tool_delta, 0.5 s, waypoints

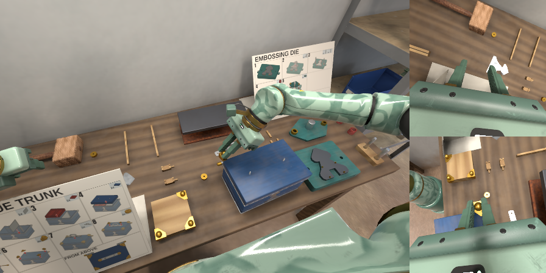R 61 497 335, -56 80 -23, -37 1 93, 16. L -446 430 236, -21 87 44, 90 0 44, 44. Base. Camera 1502, 0 78 62, 100 0 0

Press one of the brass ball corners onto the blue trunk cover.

R448502484501500499484 L501500500500500501500 B500500500
